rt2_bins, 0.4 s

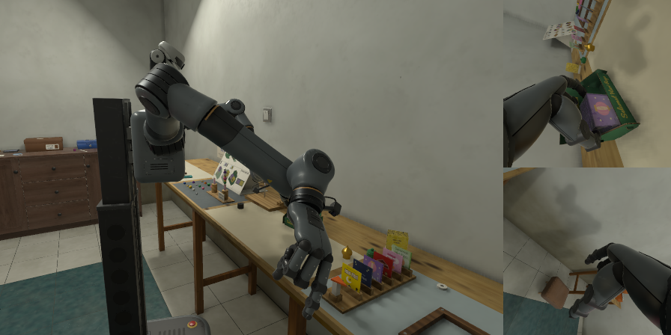R 281 -756 221, -51 -7 -86, 3 -100 7, 60, tips 17 -6 124, 28 98 125, 6 44 75, -13 40 67. L 591 -50 79, 51 20 -83, -46 89 -7, 41, tips 17 -6 120, 27 -84 118, 6 -45 63, -13 -42 57. Base. Camera 110 -1161 518, 24 95 -21, 97 -24 2

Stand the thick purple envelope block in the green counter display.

0 128 128 128 128 128 128 95 128 128 128 128 128 128 128 128 128 128 128 128 128 127 126 128 128 128 150 126 143 130 129 116 131 128 128 128 128 128 128 128 128 128
